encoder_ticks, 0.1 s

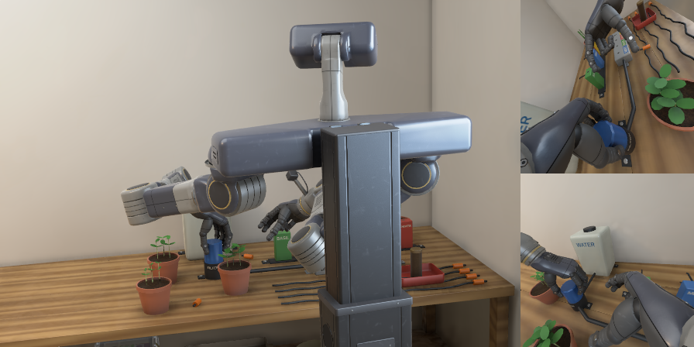R joints -68 54 83 98 -3 -75 -7, 539 35 139, 5 72 -69, 100 -7 0, 87, tips 15 -4 124, 24 98 125, 6 97 125, -10 40 66, -21 39 60. L joints 35 78 -86 55 105 -68 -59, 598 179 89, -3 7 -100, -29 95 8, 46, tips 23 -15 125, 22 -74 125, 4 -77 126, -13 -71 121, -27 -72 109. Torso joints 615. Base. Camera -1425 520 754, 95 -23 -21, -24 -97 -5
1275,2660,2993,3167,2009,1193,1972,87,15,-4,124,24,98,125,6,97,125,-10,40,66,-21,39,60,2449,2931,1074,2677,3241,1273,1377,46,23,-15,125,22,-74,125,4,-77,126,-13,-71,121,-27,-72,109,615,0,0,2048

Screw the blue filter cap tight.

1274,2660,2994,3169,2010,1192,1972,87,15,-4,124,24,98,125,6,98,125,-10,40,66,-22,39,60,2454,2942,1079,2688,3238,1268,1385,51,21,-12,125,22,-76,125,4,-81,126,-13,-75,121,-27,-76,109,616,0,0,2048
